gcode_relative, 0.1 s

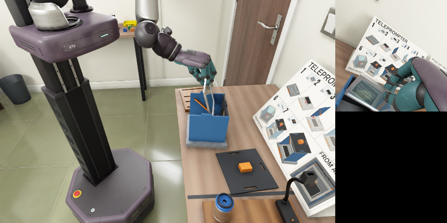R 481 219 238, 29 19 -94, 84 43 34, 0, tips 15 39 124, 22 54 125, 9 54 125, -9 40 61, -20 38 54. Base. Camera 767 -311 592, -51 59 -63, 78 63 -4

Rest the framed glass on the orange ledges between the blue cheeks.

G91 G1 X-0.9 Y-0.3 Z-12.1 A0.9 B-1.9 C0.9 S0.0
